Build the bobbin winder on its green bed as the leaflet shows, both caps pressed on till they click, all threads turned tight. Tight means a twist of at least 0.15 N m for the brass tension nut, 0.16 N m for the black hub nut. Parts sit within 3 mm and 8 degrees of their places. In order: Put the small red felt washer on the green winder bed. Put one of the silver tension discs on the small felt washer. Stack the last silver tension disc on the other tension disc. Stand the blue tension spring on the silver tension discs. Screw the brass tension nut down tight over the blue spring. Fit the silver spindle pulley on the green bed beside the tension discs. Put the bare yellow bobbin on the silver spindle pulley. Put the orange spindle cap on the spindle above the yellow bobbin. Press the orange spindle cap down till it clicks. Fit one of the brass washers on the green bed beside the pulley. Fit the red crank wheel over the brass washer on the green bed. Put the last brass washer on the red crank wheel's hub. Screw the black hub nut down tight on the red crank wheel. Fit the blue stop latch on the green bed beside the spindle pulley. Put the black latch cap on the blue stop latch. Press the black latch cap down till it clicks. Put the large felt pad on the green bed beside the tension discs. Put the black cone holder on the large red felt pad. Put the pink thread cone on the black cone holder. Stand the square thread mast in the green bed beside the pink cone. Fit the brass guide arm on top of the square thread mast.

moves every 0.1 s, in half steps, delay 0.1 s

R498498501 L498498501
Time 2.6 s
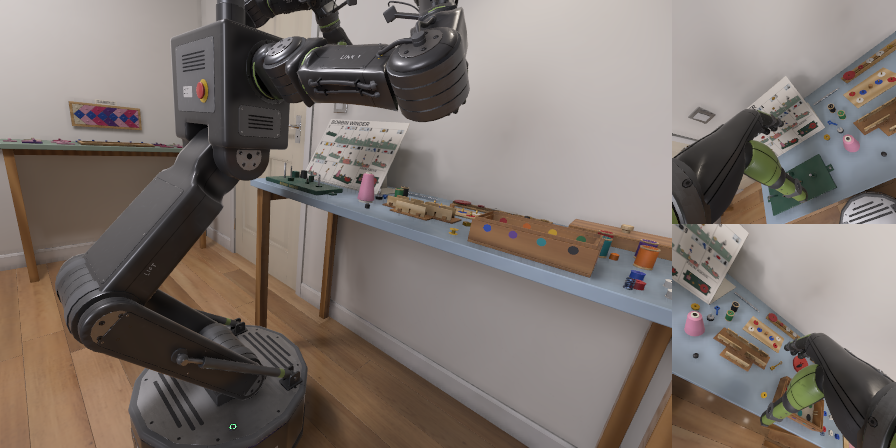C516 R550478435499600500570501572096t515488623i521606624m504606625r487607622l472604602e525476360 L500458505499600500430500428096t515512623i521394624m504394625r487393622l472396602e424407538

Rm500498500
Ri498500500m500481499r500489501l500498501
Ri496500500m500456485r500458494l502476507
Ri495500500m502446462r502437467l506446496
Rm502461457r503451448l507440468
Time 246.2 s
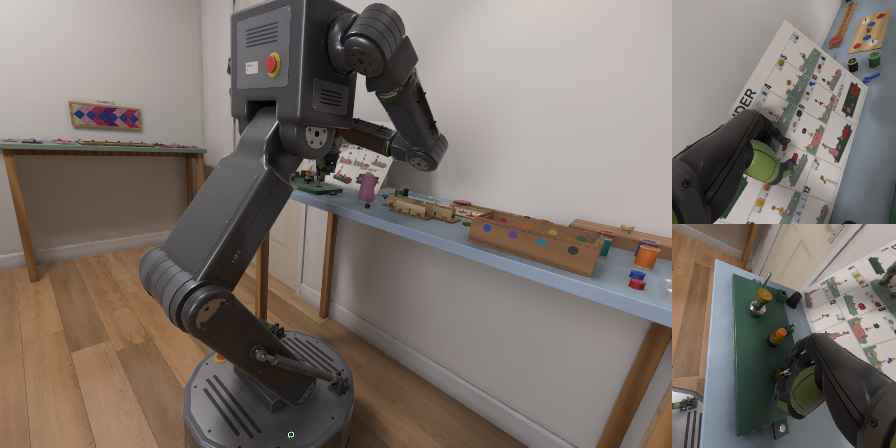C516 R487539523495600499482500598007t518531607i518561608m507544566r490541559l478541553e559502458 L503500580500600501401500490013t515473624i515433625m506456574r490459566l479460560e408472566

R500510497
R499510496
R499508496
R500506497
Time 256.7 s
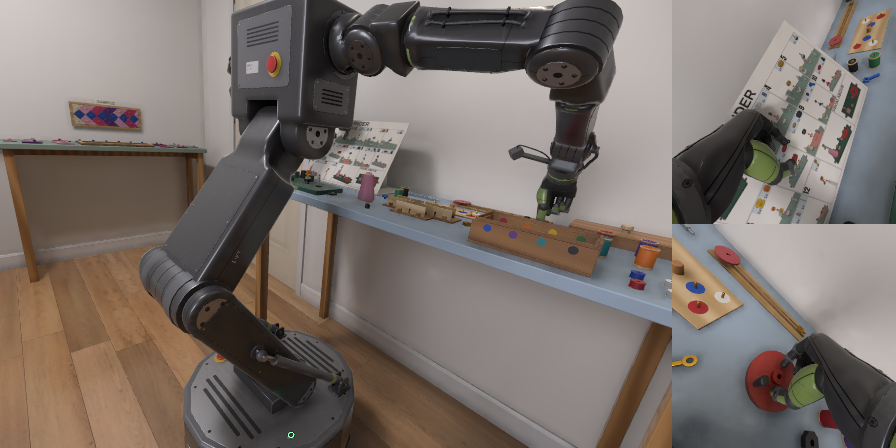C516 R633541441498600501556500583019t515523625i516570625m506544574r490540566l479539560e575460369 L503499579500600501401500490013t515473624i515433625m506456574r490459566l479460560e408472566

R498502501
R498502501
R497502500
R497498500t500500499
hold
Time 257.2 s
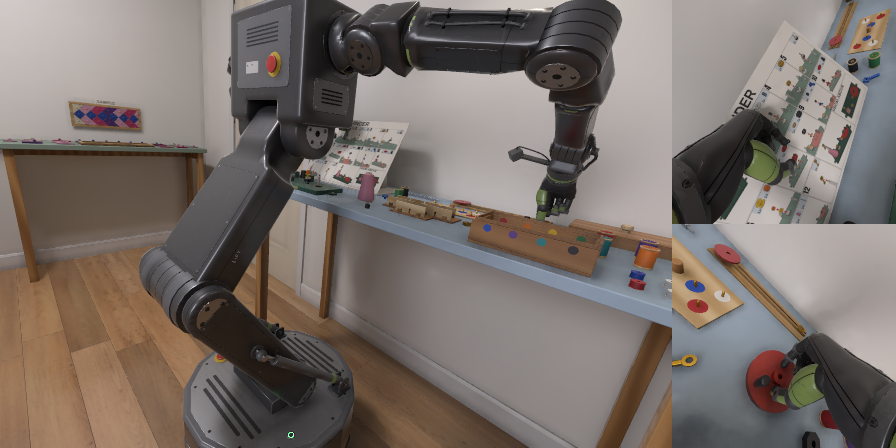C516 R633541441498600501556500583019t515523625i516570625m506544574r490540566l479539560e575461369 L503499579500600501401500490013t515473624i515433625m506456574r490459566l479460560e408472566

hold
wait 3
Rt500504500i499497500
hold
hold
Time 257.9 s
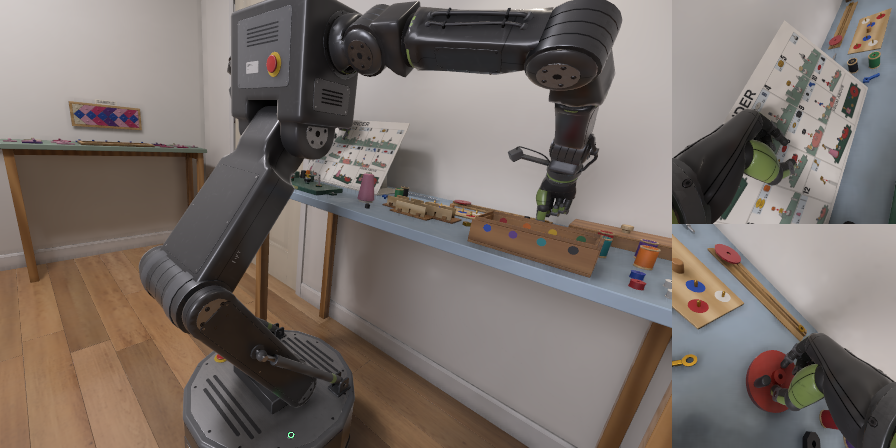C516 R633541441498600501556500583016t515525624i515569625m506544574r490540566l479539560e575461369 L503499579500600501401500490013t515473624i515433625m506456574r490459566l479460560e408472566

Rt500503500i500497500
Rt500503500i500497500
Ri500496500
Rt500498500i500496500
Ri500496500
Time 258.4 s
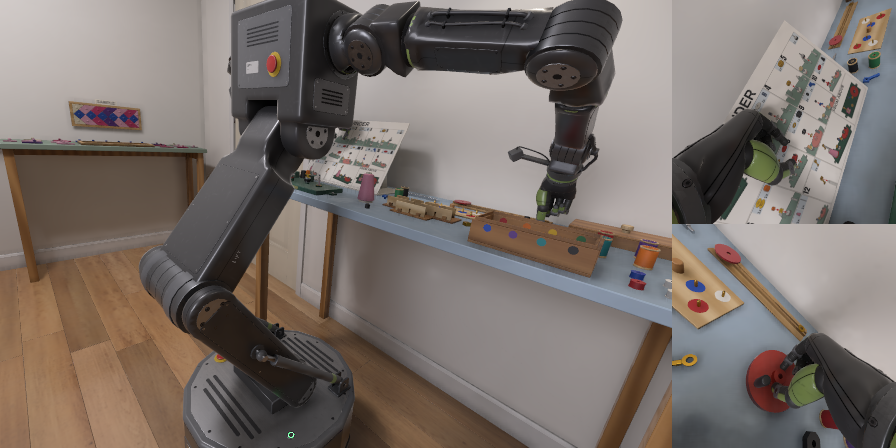C516 R633541441498600501556500583012t515528624i515565625m506544574r490540566l479539560e575461369 L503499579500600501401500490013t515473624i515433625m506456574r490459566l479460560e408472566

Rt500504499
Rt501512497i502491497m500500497r500500497l500500498
Rt502518495i503485494l501500497
Ri503485494m500500497r500500497
R497496500t502516496i502485495m500500497r500500497l501501497
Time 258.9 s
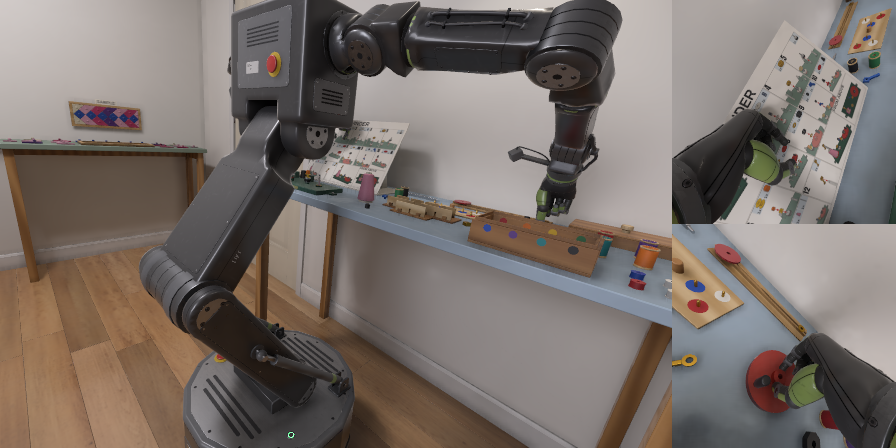C516 R633541441498600501556500583010t515529624i516563625m506544572r490540564l479539559e575461369 L503499579500600501401500490013t515473624i515433625m506456574r490459566l479460560e408472566

Rm500500497r500500497
Rm500500497r500500497l500500498
Rm500500497r500500497l500500498
hold
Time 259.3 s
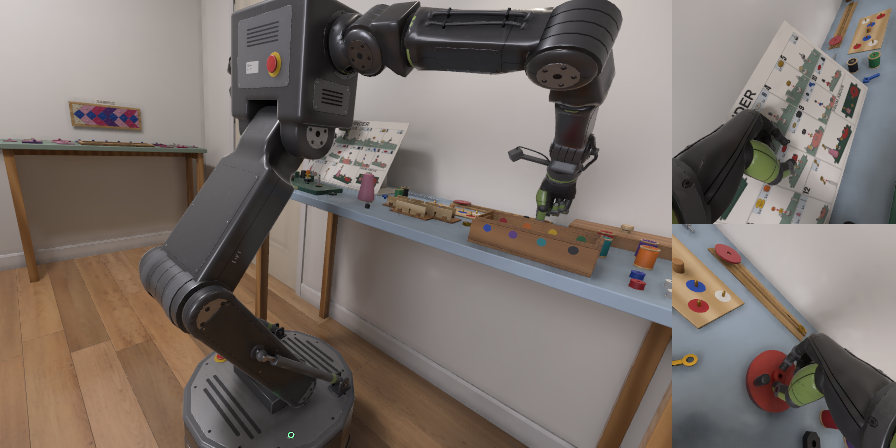C516 R633541441498600501556500583009t515530624i516563625m506544568r490540560l479540555e575461369 L503499579500600501401500490013t515473624i515433625m506456574r490459566l479460560e408472566

R497490500m500500497r500501498l500501498
R497476500
R496460505500496500500m500500497r500501498l500501498
R487442517500486500500
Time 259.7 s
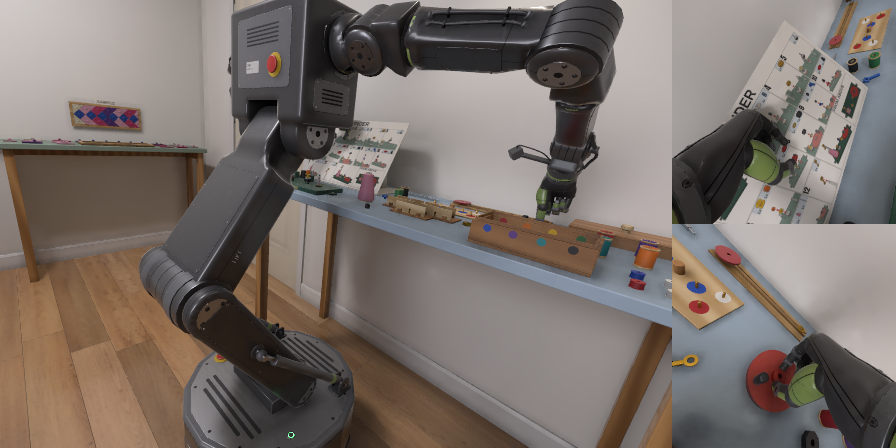C516 R633540441498600501556500583008t516530624i516563625m507544565r490541558l479541552e575460368 L503500579500600501401500490013t515473624i515433625m506456574r490459566l479460560e408472566

R473434534500478500500
R451442562500470500500m500501499r499501499
R435456584500464500500
R425472594500460500500
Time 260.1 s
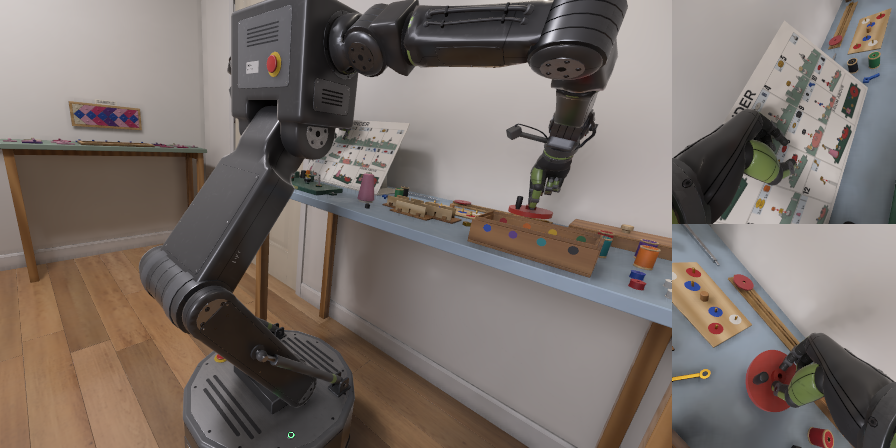C516 R627528449498600501542500591009t516530624i516563625m507544563r490541556l478541551e575458368 L503499579500600501401500490013t515473624i515433625m506456574r490459566l479460560e408472566

R418482594500458500500
R412488593501456502500
R410490590503456500500
R407492587502454499500e525534558
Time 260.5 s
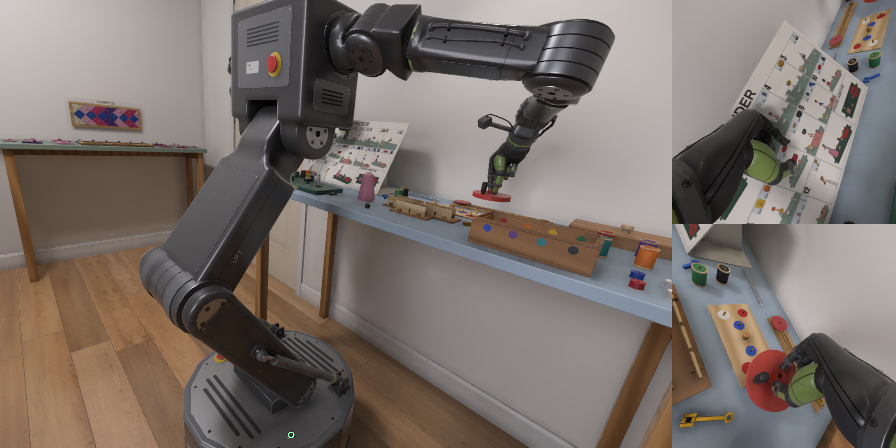C516 R609524469498600500512500599009t516530624i516563625m507545562r490542556l478541551e579465376 L503500580500600501401500490013t515473624i515433625m506456574r490459566l479460560e408472566

R405492584500452500500e525532566
R402492579501452502500e522532568
R398492574501452502500
R399492568500452500500
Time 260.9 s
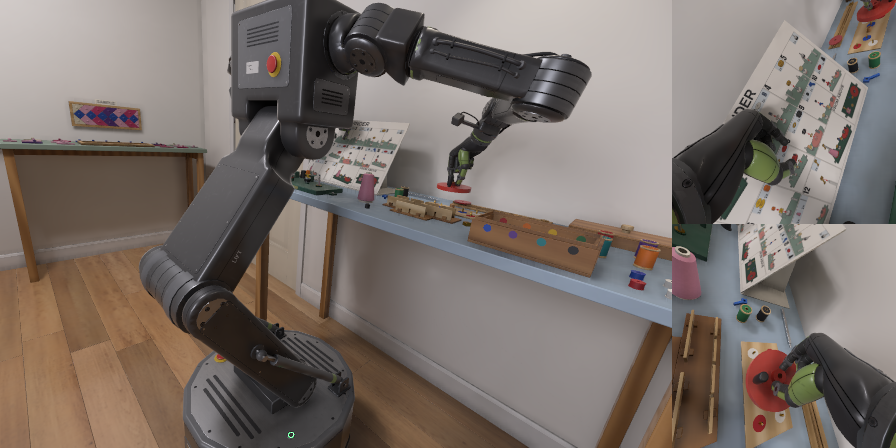C516 R588523487498600500476499597009t516530624i516563625m507545562r490542556l478541551e584472390 L503500580500600501401500490013t515473624i515433625m506456574r490459566l479460560e408472566

R398494564500452500500
R396492561500452500500
R391492557501452502500t499515495r500501500
R388492554501454502500e498516596
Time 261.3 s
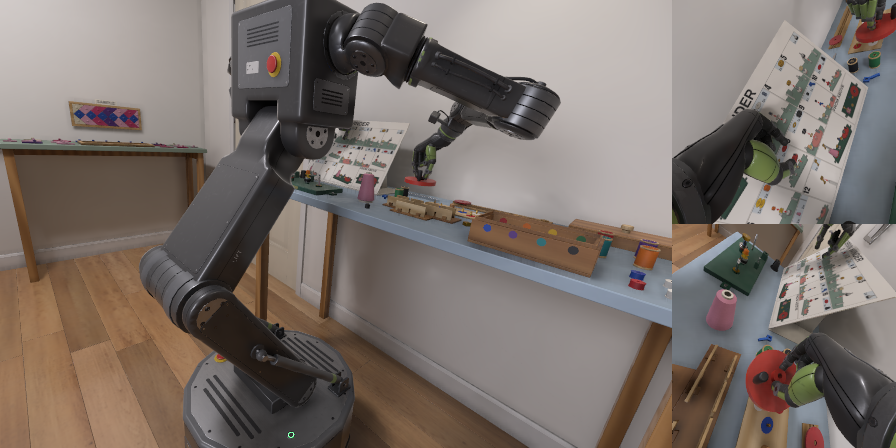C516 R566522501499600500442499582009t516530624i516563625m507545562r490542556l478541551e587479408 L503500580500600501401500490013t515473624i515433625m506456574r490459566l479460560e408472566

R388494549500454500500e493512599
R385492546502452499500e485512602
R381492540501452502500
R378492536501454502500
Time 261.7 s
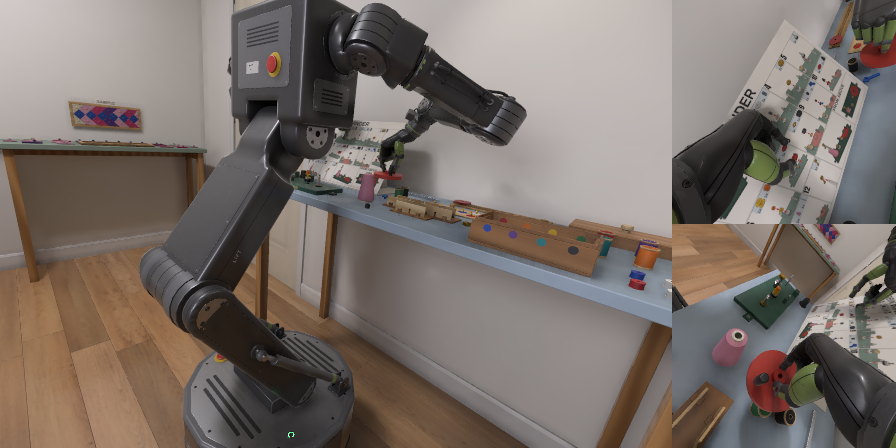C516 R541521512499600500417499556009t515530624i516563625m507545562r490543556l478541551e585483430 L503500580500600501401500490013t515473624i515433625m506456574r490459566l479460560e408472566

R377492532500456500500
R377492528500458500500
R380494522501460502500
R390496515501464502500
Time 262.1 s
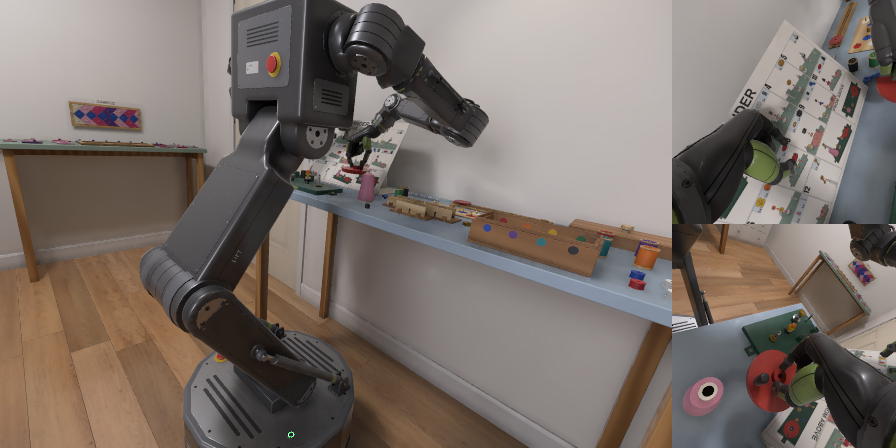C516 R514520519499600499403499524009t515530624i516563625m507545562r490543556l478541551e575485453 L503500580500600501401500490013t515473624i515433625m506456574r490459566l479460560e408472566

R402498512500470500500
R419500507502474499500t501515495e451494558
R438504503503480500500e461498541
R458510501501488502500e472504526
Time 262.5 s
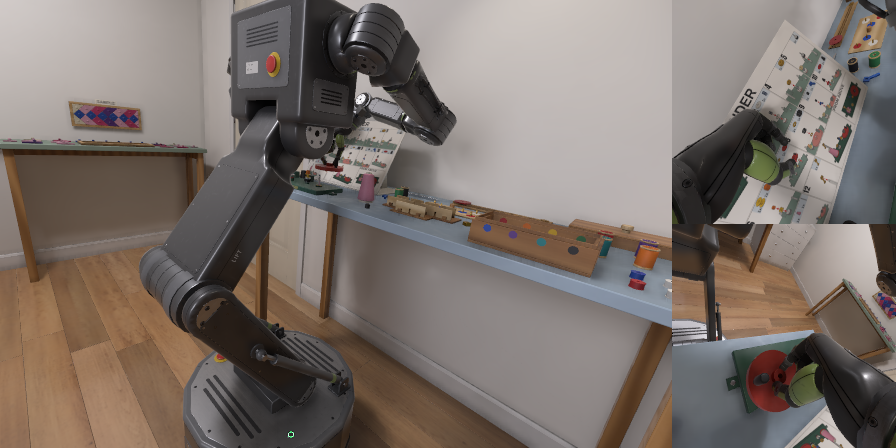C516 R492520522499600499400499500009t515530624i516563625m507545562r490543556l478541551e563485468 L503500580500600501401500490013t515473624i515433625m506456574r490459566l479460560e408472566

R476512498498494501500
R490506497500498500500
R498502497
hold
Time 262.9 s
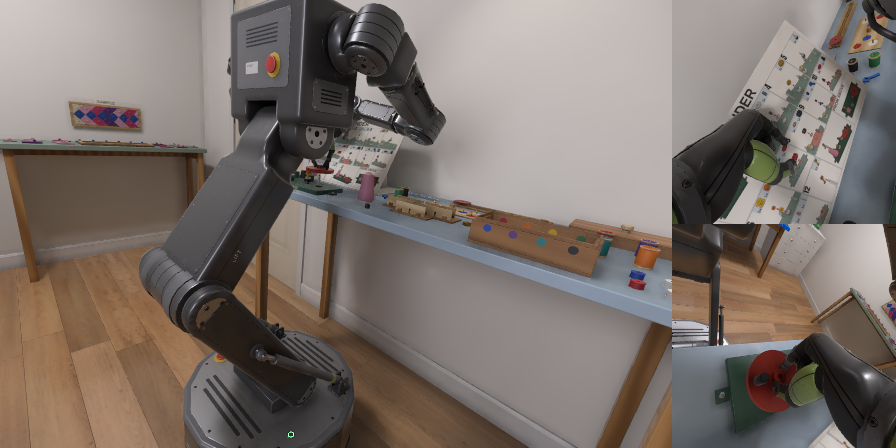C516 R486523523499600499400499494009t515530624i516563625m507545562r490543556l478541551e559486472 L503500580500600501401500490013t515473624i515433625m506456574r490459566l479460560e408472566

hold
hold
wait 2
R501498494
R503498493
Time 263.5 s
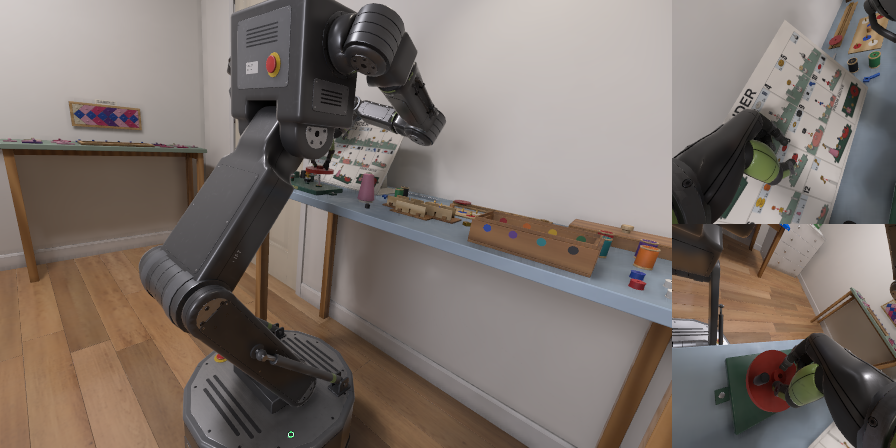C516 R486523523499600499400499494009t515530624i516563625m507545562r490543556l478541551e559486472 L503500580500600501401500490013t515473624i515433625m506456574r490459566l479460560e408472566

hold
hold
hold
R499496498498496501500
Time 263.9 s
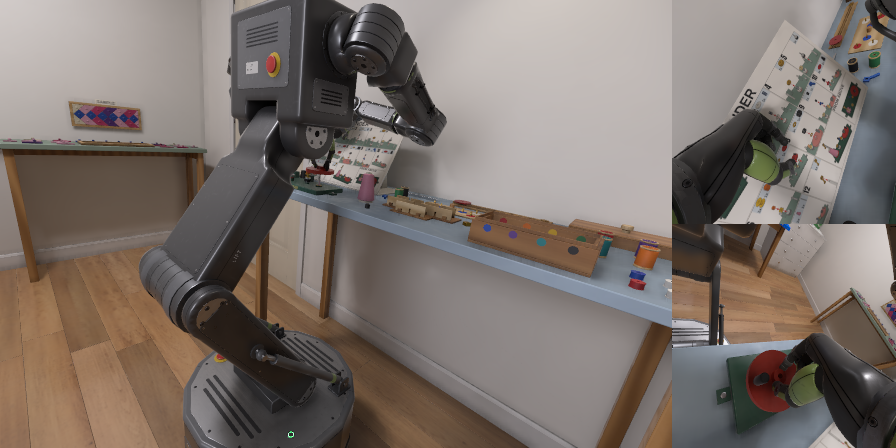C516 R486523522499600499400499494009t515530624i516563625m507545562r490543556l478541551e559487471 L503500580500600501401500490013t515473624i515433625m506456574r490459566l479460560e408472566

R499500498494490499500
R500502500493490497500e490480520
R500504500496494498500
R500502497e502484506
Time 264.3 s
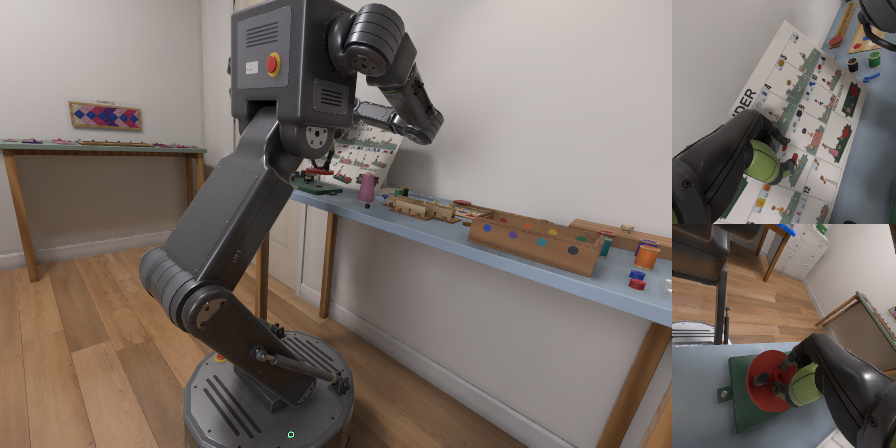C516 R486524522499600496401499488009t515530624i516563625m507545562r490543556l478541551e558485474 L503500580500600501401500490013t515473624i515433625m506456574r490459566l479460560e408472566

R499502496t502516495
R500500497
R500502497
R500500497
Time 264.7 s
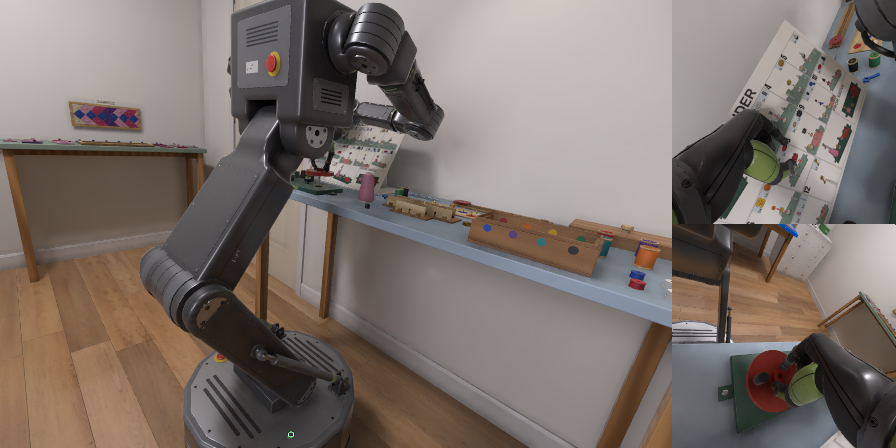C516 R486525522500600495401499488009t516530624i516563625m507545562r490543556l478541551e558483474 L503500580500600501401500490013t515473624i515433625m506456574r490459566l479460560e408472566

R500500497
R500502497
R500504497
R500506497
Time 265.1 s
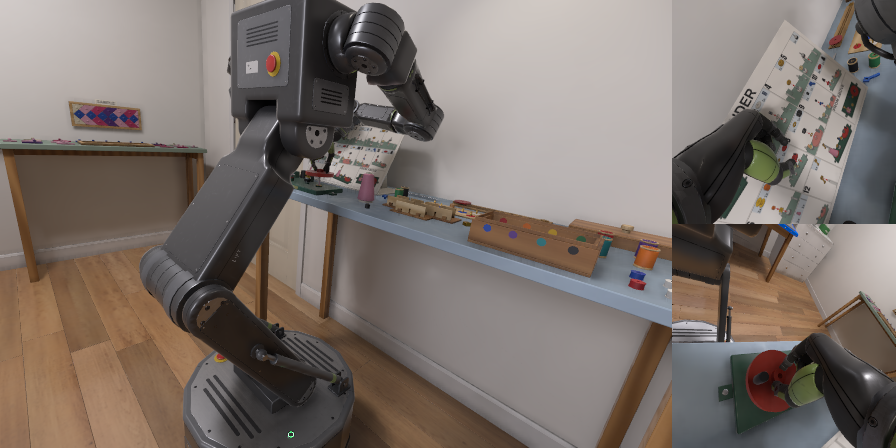C516 R486526523500600495401499488009t516530624i516563625m507545562r490543556l478541551e558484474 L503500580500600501401500490013t515473624i515433625m506456574r490459566l479460560e408472566

R500508497
R500508497
R500508497
R500508497
